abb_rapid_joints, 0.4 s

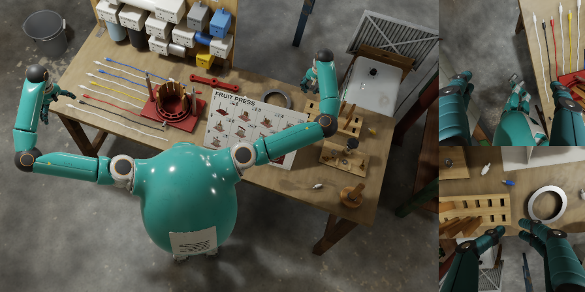R joints 127 110 -110 80 -75 95 112, 380 -607 201, 0 1 -100, 49 87 1, 22, tips 0 -20 146, 12 19 147, -12 19 147. L joints 110 108 -67 98 -68 114 -30, 361 469 315, 1 0 -100, 64 -77 1, 126, tips 0 75 145, 12 -74 147, -12 -74 147. Torso joints 456. Base. Camera -593 0 1771, 43 -9 -90, -15 -99 3
T_ROB_R: MoveAbsJ [126.9,110.0,-110.3,80.0,-74.5,94.6,112.1], vmax, fine, tool0;
T_ROB_R: g_MoveTo 21.9;
T_ROB_R: Set_thumb [0.0,-19.9,145.6];
T_ROB_R: Set_index [11.5,19.2,147.0];
T_ROB_R: Set_middle [-11.5,19.0,146.7];
T_ROB_L: MoveAbsJ [110.1,107.9,-66.6,97.7,-68.0,113.5,-29.6], vmax, fine, tool0;
T_ROB_L: g_MoveTo 126.1;
T_ROB_L: Set_thumb [0.0,75.1,145.4];
T_ROB_L: Set_index [11.5,-74.0,146.6];
T_ROB_L: Set_middle [-11.5,-74.0,146.6];
Set_torso [456.2];
Set_base [0.0,0.0,0.0];

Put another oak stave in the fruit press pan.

T_ROB_R: MoveAbsJ [122.2,107.0,-114.5,58.9,-71.8,92.3,92.3], vmax, fine, tool0;
T_ROB_R: g_MoveTo 21.5;
T_ROB_R: Set_index [11.5,19.8,147.0];
T_ROB_R: Set_middle [-11.5,19.1,146.7];
T_ROB_L: MoveAbsJ [110.0,107.9,-66.7,97.7,-68.1,113.4,-29.6], vmax, fine, tool0;
